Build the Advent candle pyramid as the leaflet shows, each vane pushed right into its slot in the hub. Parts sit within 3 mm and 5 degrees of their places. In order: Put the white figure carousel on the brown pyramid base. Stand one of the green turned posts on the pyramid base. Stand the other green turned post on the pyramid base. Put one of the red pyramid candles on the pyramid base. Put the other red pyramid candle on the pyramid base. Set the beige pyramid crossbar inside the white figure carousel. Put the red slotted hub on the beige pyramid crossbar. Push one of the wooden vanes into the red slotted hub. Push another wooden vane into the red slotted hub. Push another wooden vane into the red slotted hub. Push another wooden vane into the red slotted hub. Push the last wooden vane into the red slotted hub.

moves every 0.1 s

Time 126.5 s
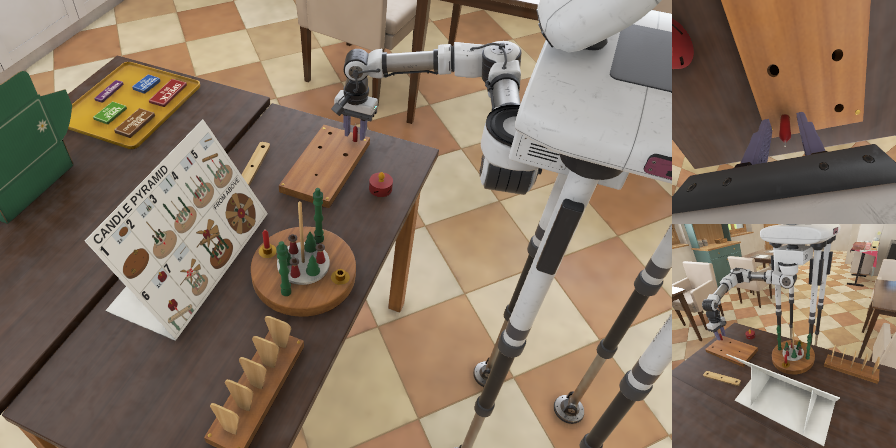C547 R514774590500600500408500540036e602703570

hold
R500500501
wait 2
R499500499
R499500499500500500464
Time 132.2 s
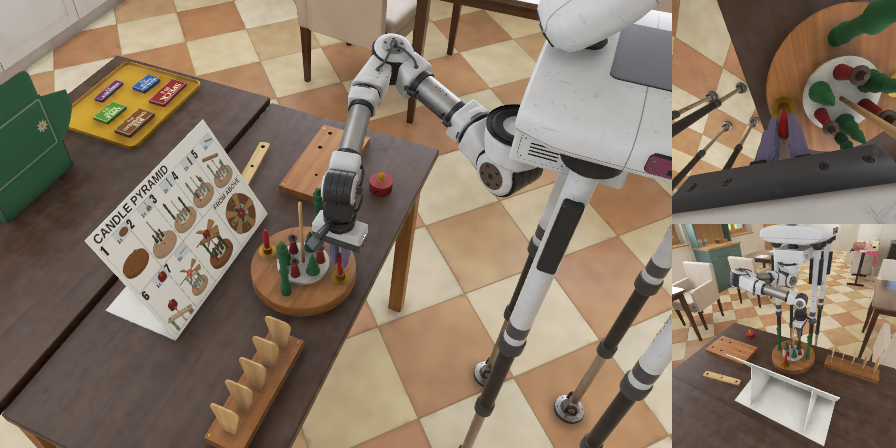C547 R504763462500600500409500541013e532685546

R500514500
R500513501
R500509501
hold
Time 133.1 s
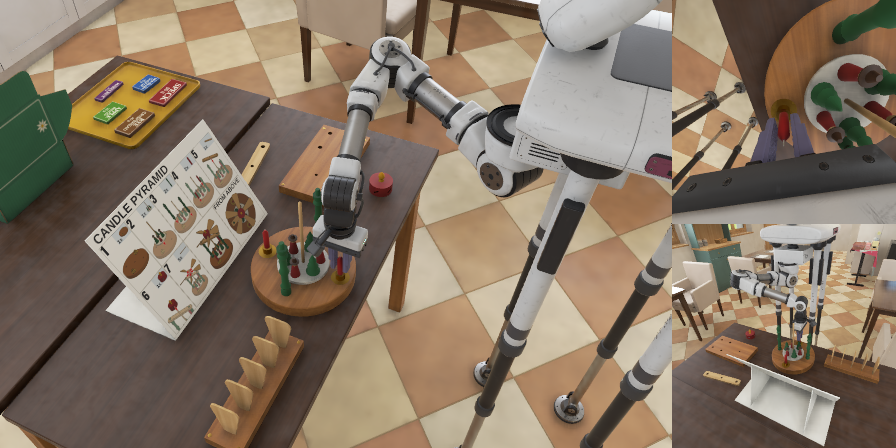C547 R504768462500600500409500541026e531687545

hold
hold
R501497502
R503494506
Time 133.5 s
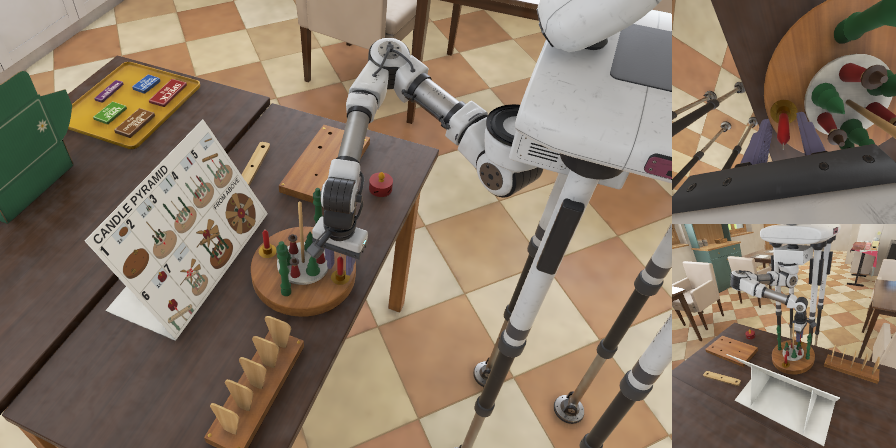C547 R504768462500600500409500541036e531687545

R506487515
R509480525
R512475535499500500524
R512474542499501500500
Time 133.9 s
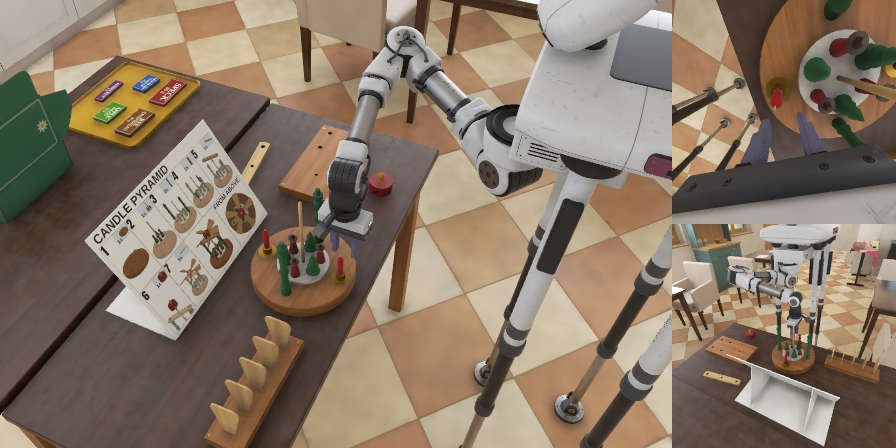C547 R507761471500600500409500541036e542683553

R509475548
R504479551
R498484553
R492488554
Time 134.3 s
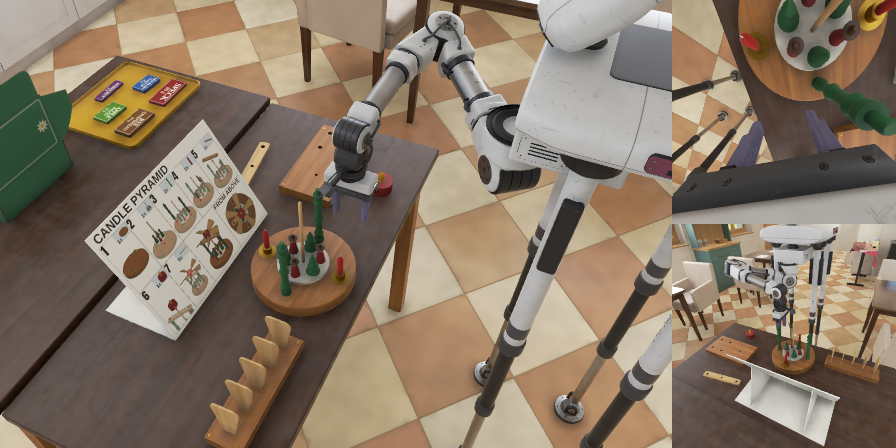C547 R509752492500600500409500542060e564680563

R486492554
R481496552
R475499551501499500500
R471501549501498500500
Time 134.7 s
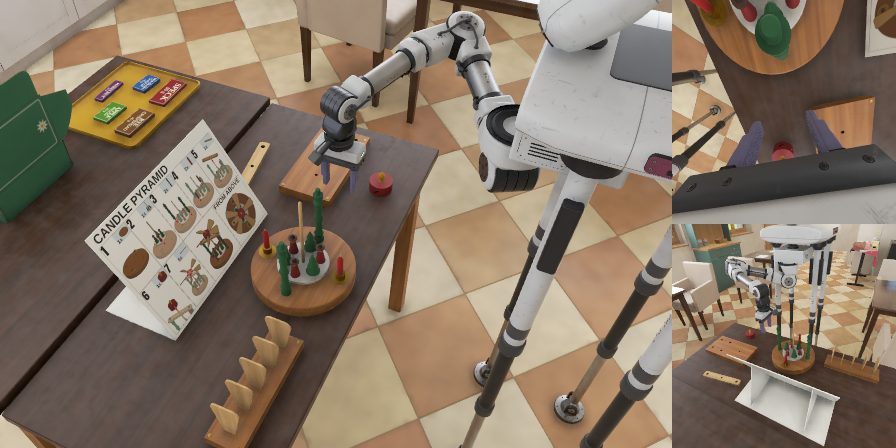C547 R502749513501600500409501541060e575683566

R468502547501498501500
R466504545501498501500
R464506544501498500500
R462507542500497500500
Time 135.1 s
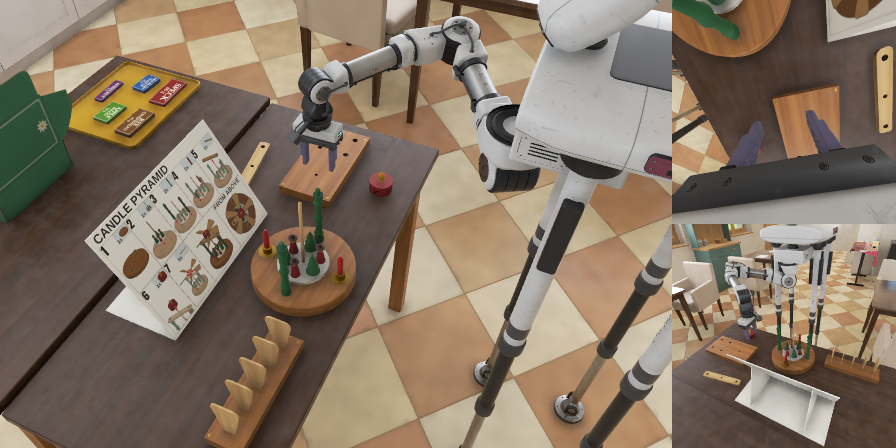C547 R488750532501600500408501539060e572686567

R459508539500497500500
R458509538501497501500
R457511536501496501500
R456513535501496501500
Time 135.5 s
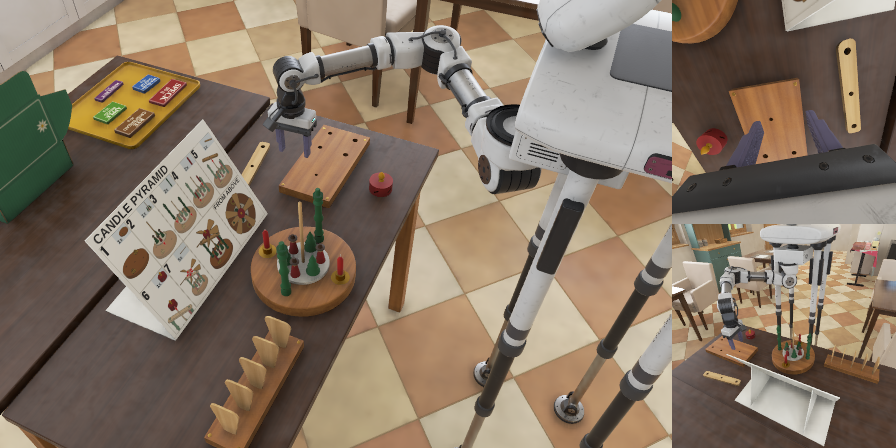C547 R472754548501600499406501534060e561691565

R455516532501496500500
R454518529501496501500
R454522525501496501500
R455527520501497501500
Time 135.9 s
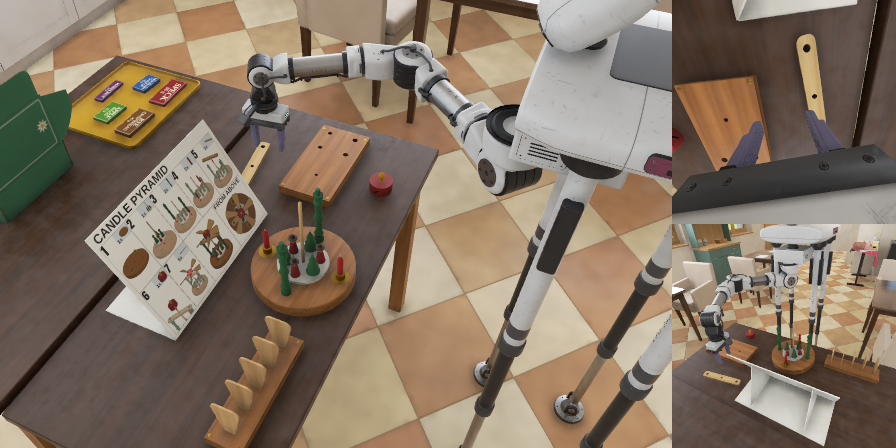C547 R454761561501600499404501529060e544698557

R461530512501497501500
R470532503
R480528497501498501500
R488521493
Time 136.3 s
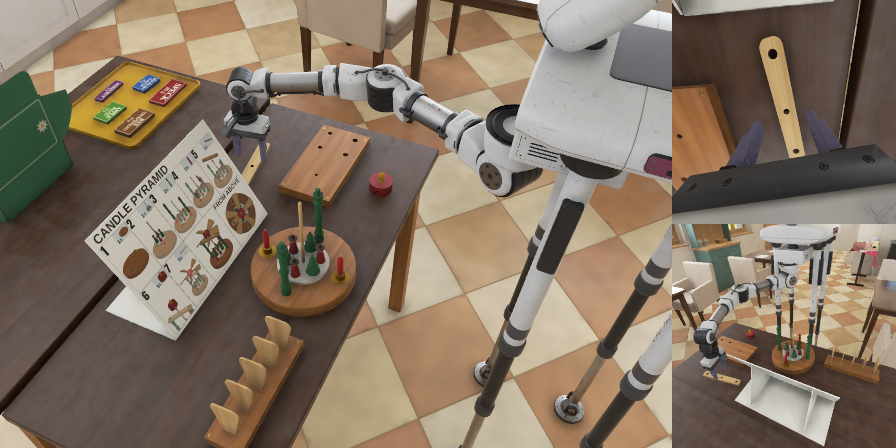C547 R441773563500600499403501526060e530707547

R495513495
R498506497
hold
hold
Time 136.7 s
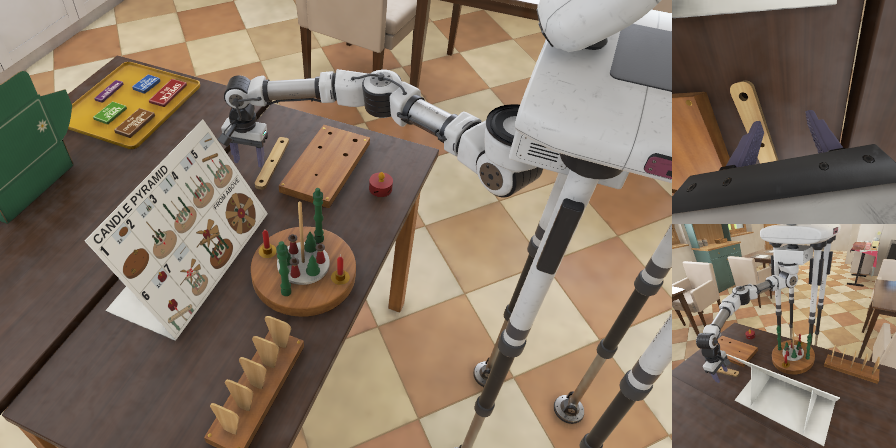C547 R440777562500600500403500525060e529709546

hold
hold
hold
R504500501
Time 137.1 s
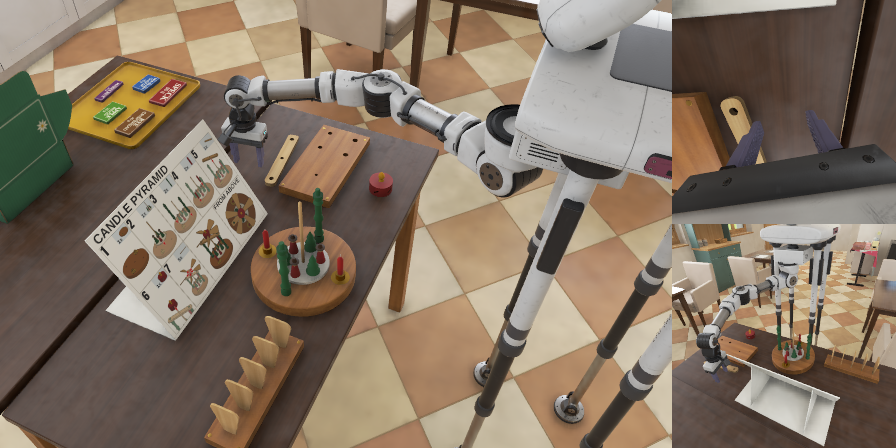C547 R440776562500600500403500525060e529708546

R509500503
R517500506
R523500508
R527499510499501499500
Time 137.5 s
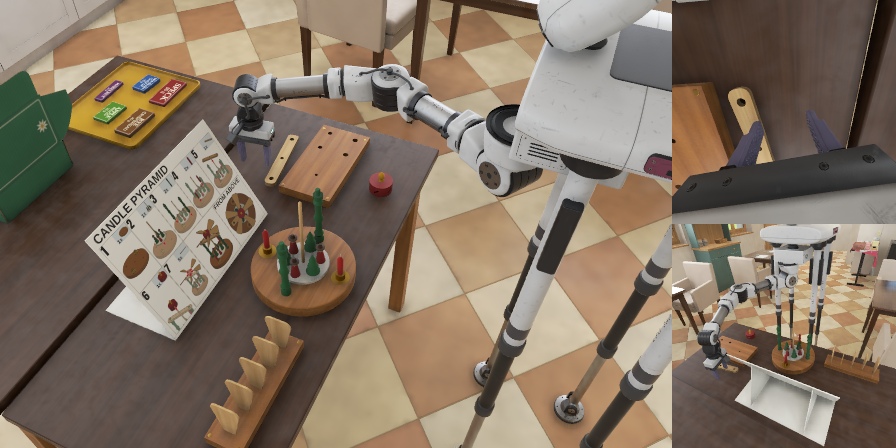C547 R446776564500600501403500525060e535707552

R526499510
R520500508
R512500505500500500500
R505500502
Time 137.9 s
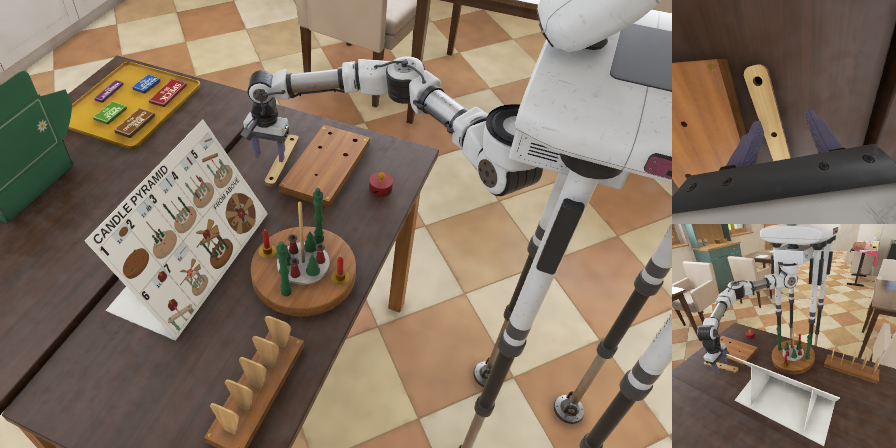C547 R454776568500600500403500526060e544706558

hold
hold
R506500503
R513500506500501500500
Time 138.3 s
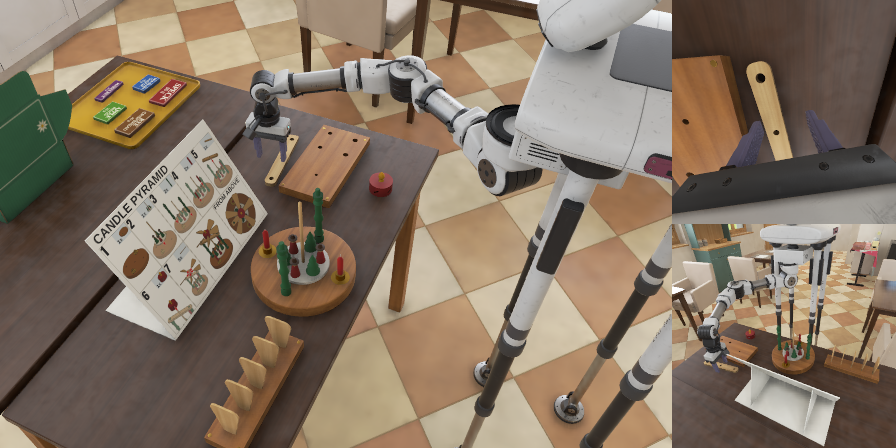C547 R456776568500600500404500526060e545706558

R517499508
R515499507
R509500504
hold
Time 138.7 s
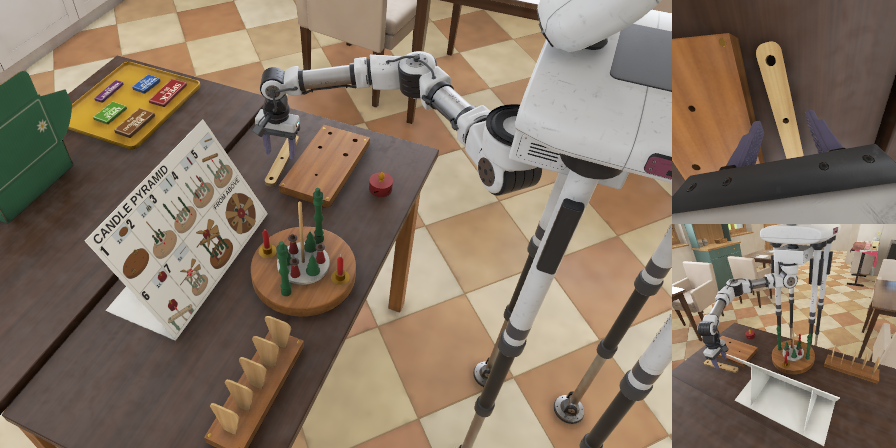C547 R461776571500600500404500527060e550705561

hold
hold
R500503500
R500508501
R500514501
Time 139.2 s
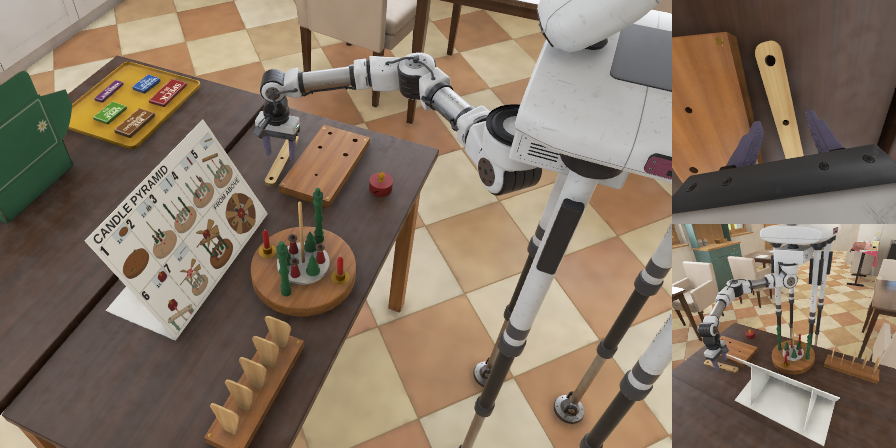C547 R461778571500600500404500527060e550706561

R500518500
R500516500
R500512500
hold
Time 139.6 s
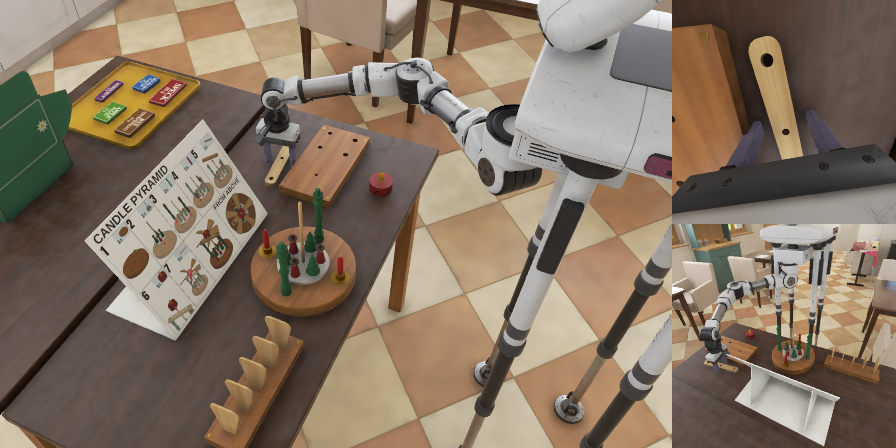C547 R461784571500600500404500527060e550709561

R500502500
hold
R500500500500501500460
R500500500500501500460
R500500500500500500460
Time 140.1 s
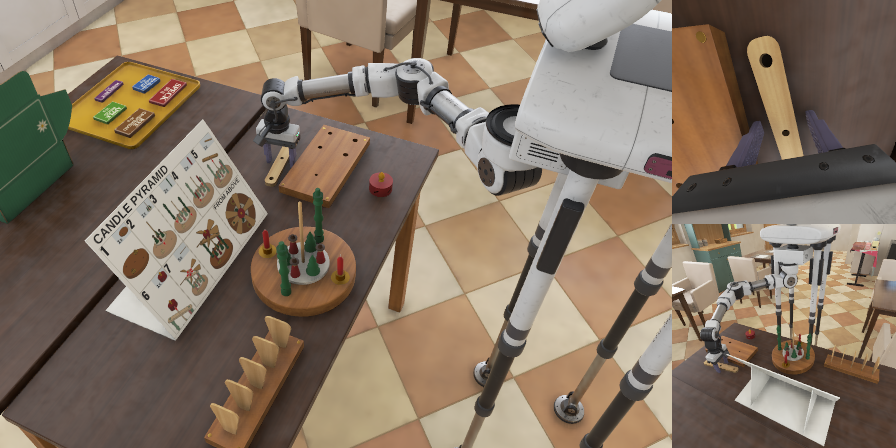C547 R461784571500600500404500528056e550710561

hold
R500500500500500500460
R500500500500500500465
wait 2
R500496499
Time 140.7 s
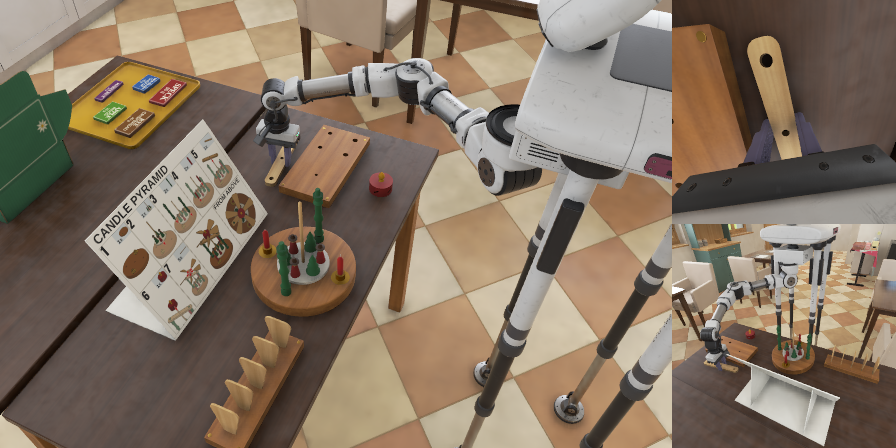C547 R461784571500600500404500527031e550710561

R500490498500501500500
R500479493500503500500
R500468484500506500500
R500459475500507500500
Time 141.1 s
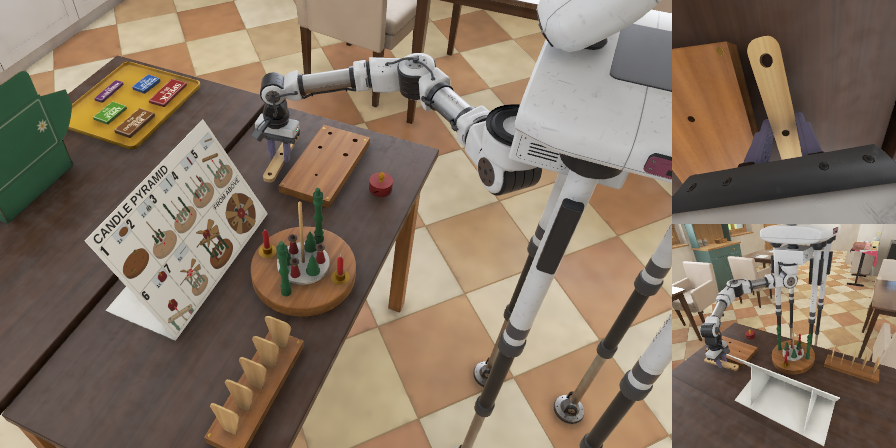C547 R461777568500600500405500532031e551705562

R501455467500507500500
R502456462500506500500
R503459458500505500500
R503461456499504500500e499481497
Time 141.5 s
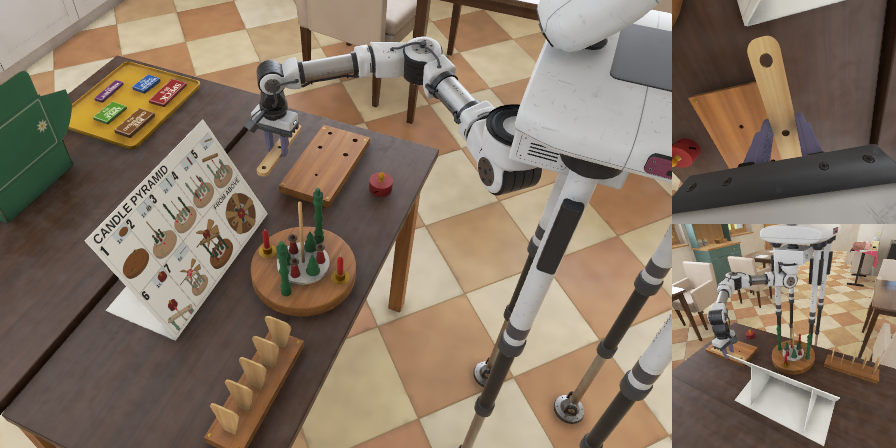C547 R462759553500600501408499540031e552695562

R503463454499504500500
R504465453499503499500
R504466452500502499500
R505468450
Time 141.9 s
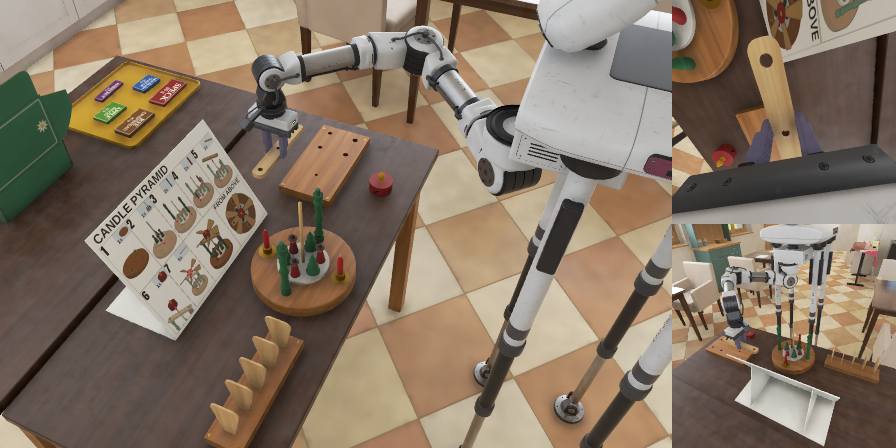C547 R464744534500600500410500544031e550687559

R505470448500501500500
R506472448
R505474448
R506476447
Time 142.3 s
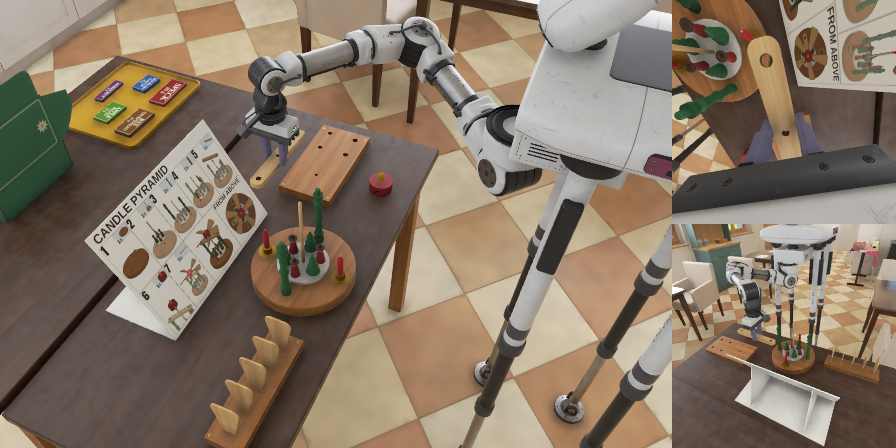C547 R466733512500600501410500544031e546679554

R506477446499499500500
R506478446499498500500
R506480447
R506483450500498500500
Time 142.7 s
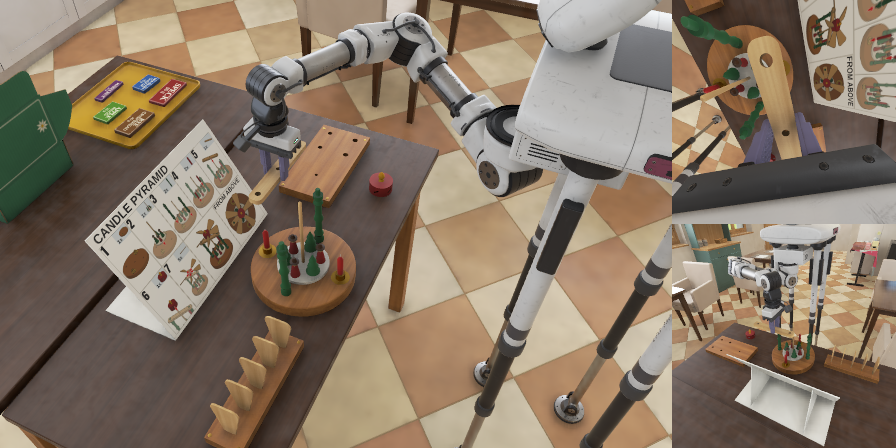C547 R469724490500600500410500543031e539673547

R505487456e479500482
R504491466e480509487
R502495476500499500500
R501497486
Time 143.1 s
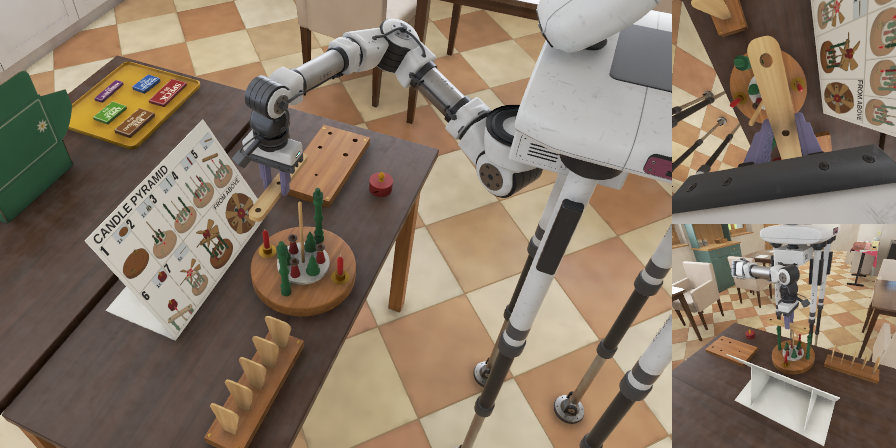C547 R470720475500600500409500541031e532674541

R501499494
hold
hold
R500500500
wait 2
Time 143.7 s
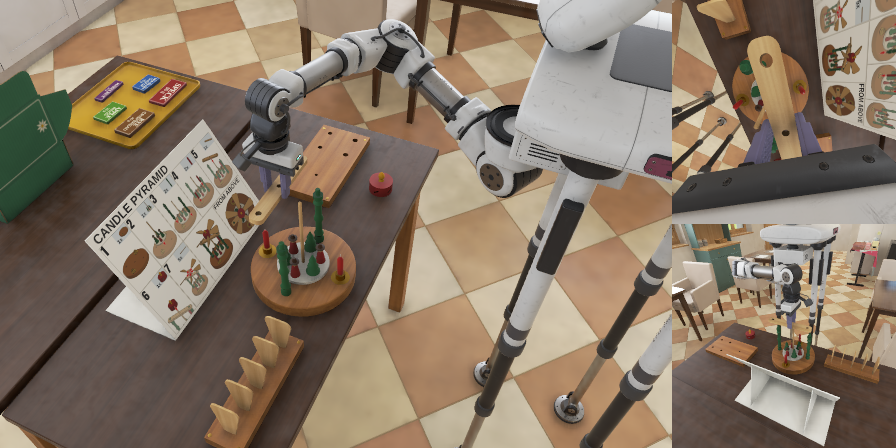C547 R471719474500600500409500541031e531673540

R506500497
R512500494
R519501491
R522503490
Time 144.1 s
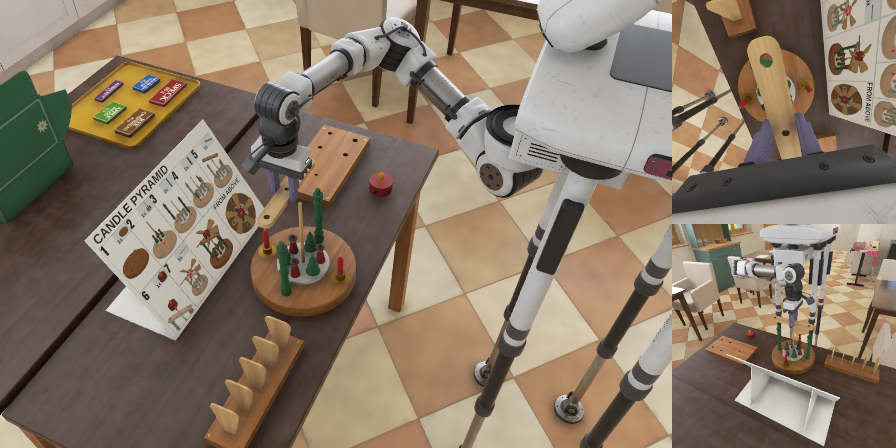C547 R476720471499600500409499541031e532673541

R520506491500500499500
R514507493
R508507496
R503505498
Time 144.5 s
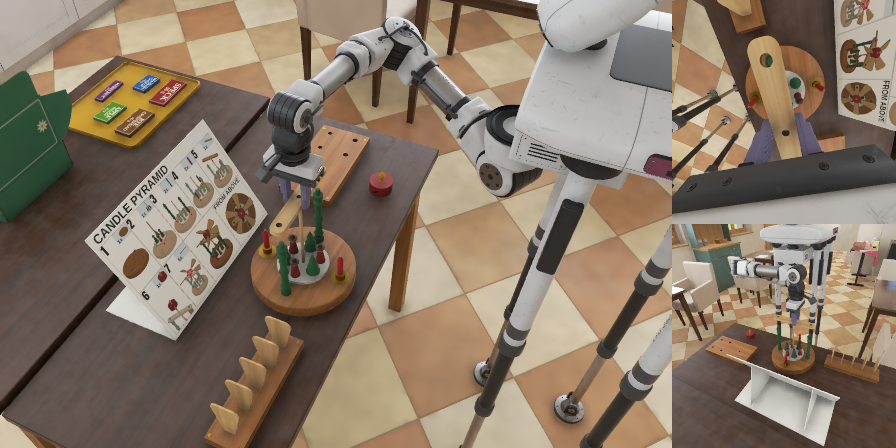C547 R481722469500600500409500541031e533673542

R500505500
R500507500
R500511500
R500515500
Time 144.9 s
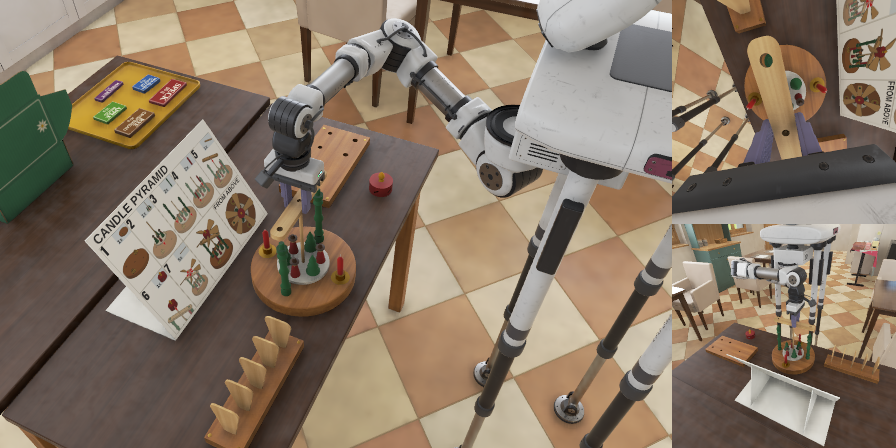C547 R481726469500600500409500541031e533674542

R500517500
R500517499
R500513500
R500508500
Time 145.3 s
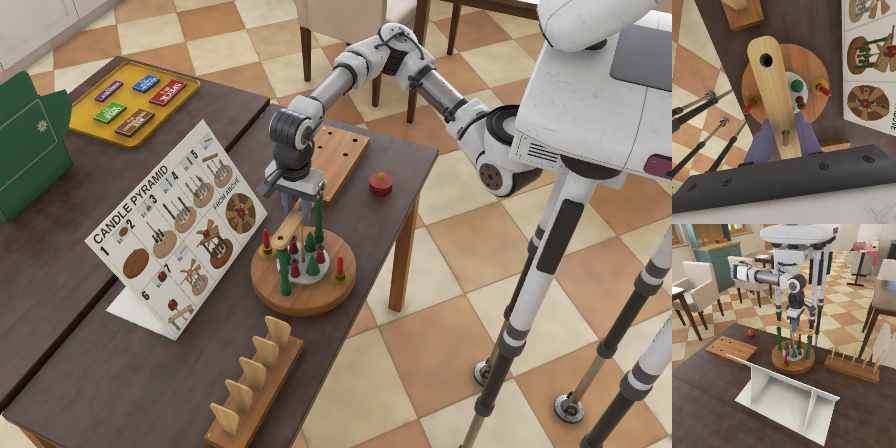C547 R481732468500600500409500541031e532677543

R501506500
R501506500
R500508500
R500509500
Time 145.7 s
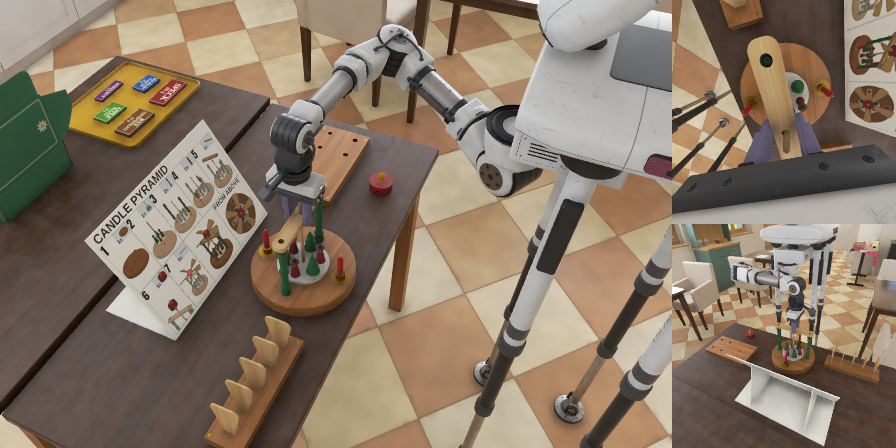C547 R481735468500600500409500541031e532678543

R500510500
R500508500
R500505500
hold
hold
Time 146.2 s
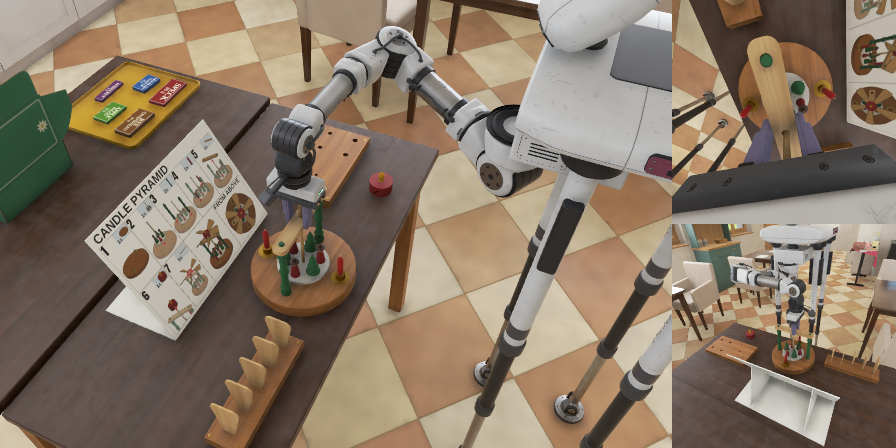C547 R481737469500600500409500541031e532679544

R500502500500500500529
hold
hold
hold
hold
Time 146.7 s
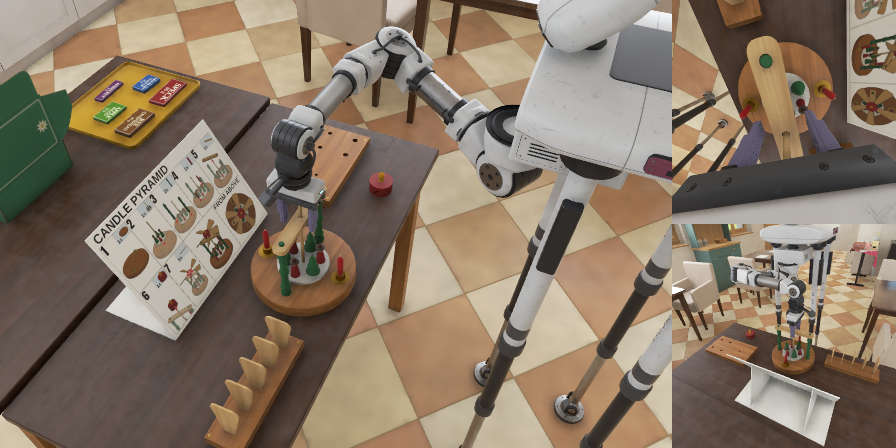C547 R481738468500600500409500541060e532680544

hold
R502500503
R504501508
R510502519
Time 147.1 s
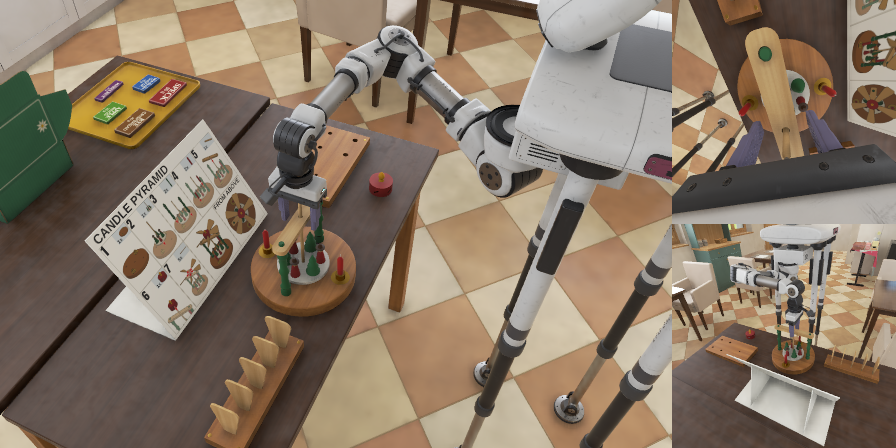C547 R482738471500600500409500541060e533680545

R516505531
R523508540500500500530
R527512545
R530515546
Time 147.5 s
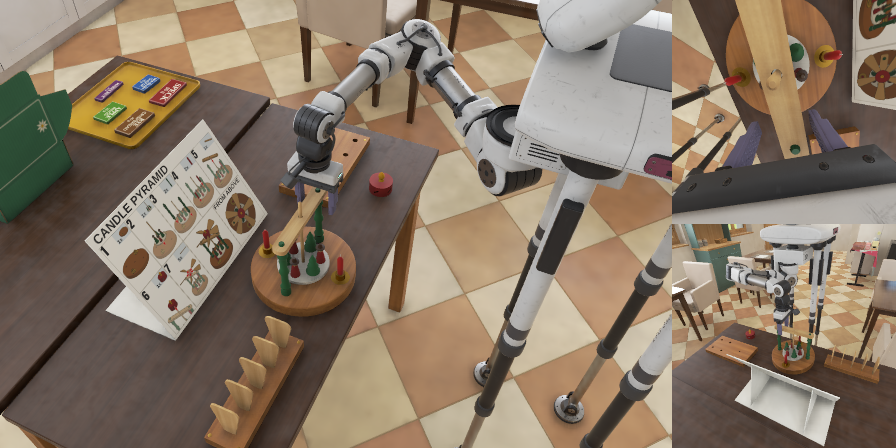C547 R492742487500600501409499541074e547682556

R531516546
R531517545
R532518545499500500500
R532519544
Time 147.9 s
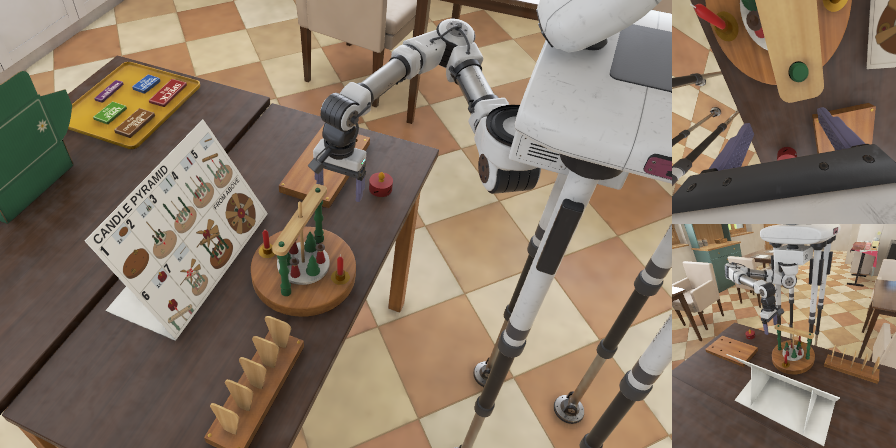C547 R505749506499600500409500541090e569687566

R532519544
R532520544
R532520544e558516504
R532521543e556516500
